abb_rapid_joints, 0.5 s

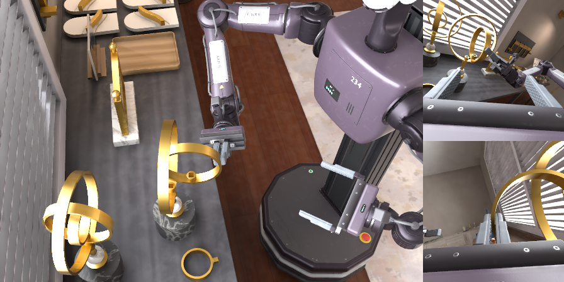R joints 88 43 -118 112 52 -6 -94, 554 27 329, 54 74 39, 84 -50 -21, 7. L joints -18 50 51 133 -58 35 -81, 417 218 358, 50 -86 -8, -77 -48 42, 110. Torso joints 632. Camera 875 539 1223, -30 -51 -81, -87 49 1
T_ROB_R: MoveAbsJ [87.8,42.8,-117.9,112.0,52.2,-6.5,-94.0], vmax, fine, tool0;
T_ROB_R: g_MoveTo 6.5;
T_ROB_L: MoveAbsJ [-17.6,49.5,51.5,133.4,-57.8,34.7,-81.3], vmax, fine, tool0;
T_ROB_L: g_MoveTo 110.0;
Set_torso [632.2];

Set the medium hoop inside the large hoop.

T_ROB_R: MoveAbsJ [86.4,40.2,-117.6,102.6,56.5,-2.0,-91.2], vmax, fine, tool0;
T_ROB_R: g_MoveTo 0.2;
T_ROB_L: MoveAbsJ [-17.5,49.6,51.6,133.5,-57.9,34.7,-81.1], vmax, fine, tool0;
Set_torso [631.3];
